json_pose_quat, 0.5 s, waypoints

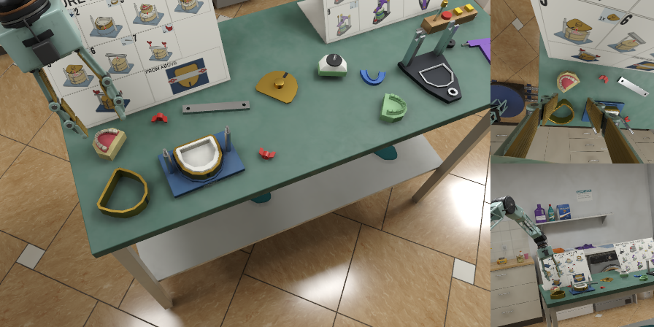R 681 659 124, 15 -34 -93, 99 4 15, 77. Camera 756 63 832, 21 45 -87, 91 -41 1
{"arm": {"position": [0.681, 0.659, 0.124], "rotation": [0.177, 0.689, 0.700, -0.068], "gripper": 0.077}}

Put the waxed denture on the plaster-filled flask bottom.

{"arm": {"position": [0.671, 0.668, 0.090], "rotation": [0.024, 0.893, 0.450, -0.020], "gripper": 0.082}}
